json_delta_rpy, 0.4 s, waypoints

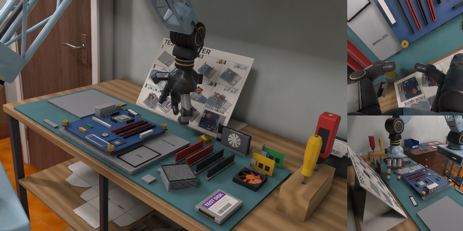R 724 199 75, 1 5 -100, 36 93 5, 43, tips 0 -34 157, 30 122 160, 0 32 160, -30 120 161. Base. Camera 79 -598 514, 57 72 -39, 80 -59 8

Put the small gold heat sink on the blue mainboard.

{"arm": {"position": {"x": 52.9, "y": -65.9, "z": -11.7}, "rotation": {"roll": 0.9, "pitch": -0.9, "yaw": 22.1}, "thumb": {"thumb_x": 0.0, "thumb_y": 0.2, "thumb_z": 0.0}, "index": {"index_x": 0.0, "index_y": 4.5, "index_z": -4.0}, "middle": {"middle_x": 0.0, "middle_y": -0.4, "middle_z": -0.1}, "ring": {"ring_x": 0.0, "ring_y": 5.0, "ring_z": -4.8}}}
